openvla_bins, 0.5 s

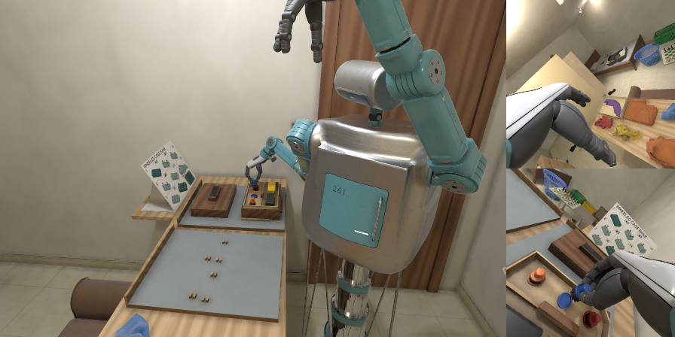R 4 59 1609, 1 92 38, -99 -3 11, 10, tips 15 33 124, 24 59 125, 6 57 125. L 84 -206 537, -13 96 25, 66 -10 75, 96, tips 15 12 123, 21 -106 124, 4 -106 125. Base. Camera 847, -1 -92 -39

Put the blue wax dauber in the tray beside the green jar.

129 153 140 103 126 132 0 128 128 128 128 128 128 128 128 128 128 128 128 128 128 128 255 128 128 128 128 128 128 128 128 128 128 128 128
